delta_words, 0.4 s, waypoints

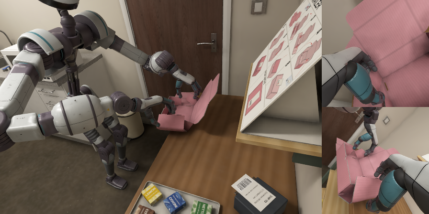R -85 614 779, 37 93 1, 76 -31 58, 76, tips 21 10 153, 30 106 154, 5 106 154. L 56 660 1013, 1 100 0, -96 1 29, 66, tips 22 -13 153, 30 -99 154, 6 -100 154. Base. Camera 1576, -9 58 81, 99 16 0

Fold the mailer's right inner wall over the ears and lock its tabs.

R left 12 down 1 tipaway 3 cw 12 tipright 7 open 1t500500500i500500500m500500500 L down 2 tipaway 0 close 5t500495500i500500500m500500500 B500500500
